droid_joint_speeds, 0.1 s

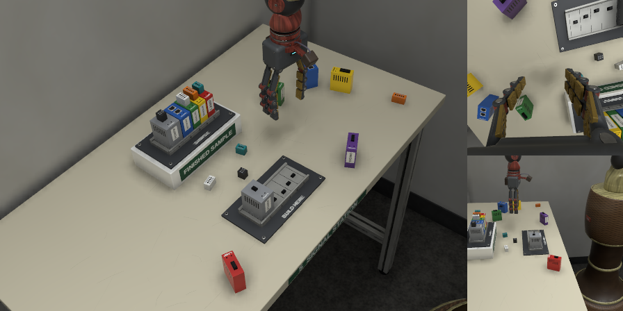R joints -2 30 23 78 0 48 24, 690 28 1007, 1 0 -100, 36 93 0, 80. Torso joints 305. Camera 245 895 1842, 40 -57 -72, -86 -50 -8

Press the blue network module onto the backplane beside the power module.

[0.30, 0.19, -0.09, -0.21, 0.02, 0.18, -1.60, 0.39, 0.000]
